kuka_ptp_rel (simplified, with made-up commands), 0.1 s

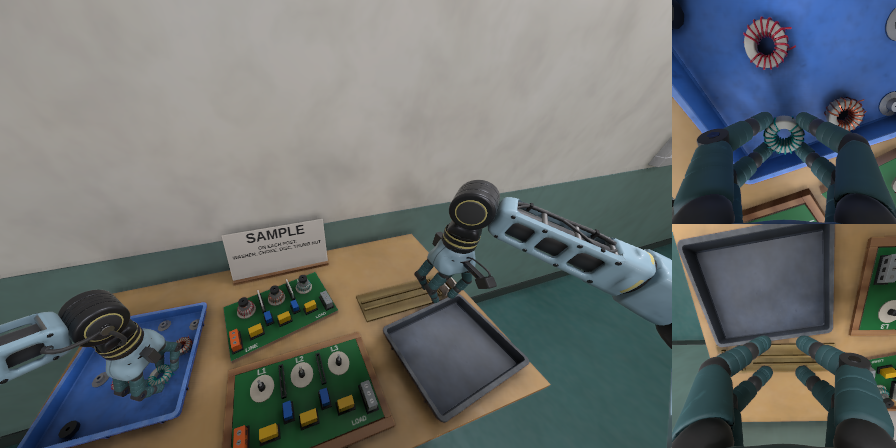R joints 72 72 -64 117 90 -101 -52, 415 -304 176, 0 0 -100, -9 100 0, 24, tips 19 -20 131, 19 20 131, -19 20 131, -19 -21 131. L joints 102 72 -122 114 -96 70 20, 412 323 39, 0 1 -100, 93 -37 0, 22, tips 19 19 130, 19 -19 130, -19 -19 131, -19 20 130. Torso joints 652. Base. Camera 139 -16 589, 80 -15 -58, -19 -98 0

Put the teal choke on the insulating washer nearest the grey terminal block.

R: PTP_REL {A1 0.01, A2 -0.03, A3 0.00, A4 -0.05, A5 0.00, A6 -0.02, A7 -0.02}
L: PTP_REL {A1 1.18, A2 -1.59, A3 0.93, A4 1.63, A5 1.13, A6 1.44, A7 0.42}
L: GRIP(7.2)
